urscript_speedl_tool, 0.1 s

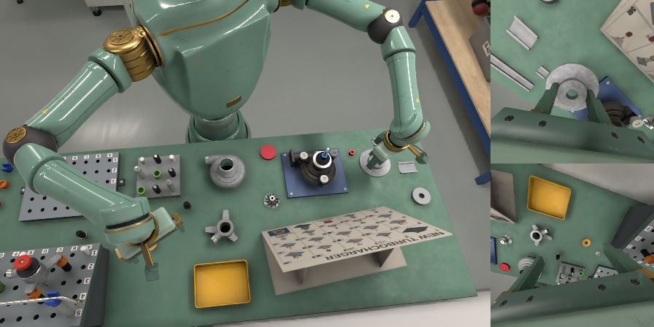R -190 729 136, 0 100 0, -82 0 -58, 110. L 432 904 429, -1 100 1, -81 0 -59, 51. Base. Camera 1014, 1 91 42, 100 -1 0

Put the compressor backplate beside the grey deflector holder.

speedl(in_tool([0.000, 0.000, 0.000, 0.00, 0.00, 0.00]), a=5) # right
rq_move(0) # right
speedl(in_tool([-0.002, -0.005, 0.188, 0.00, 0.00, 0.00]), a=5) # left
rq_move(165) # left
set_base([0.000, 0.000, 0.00])
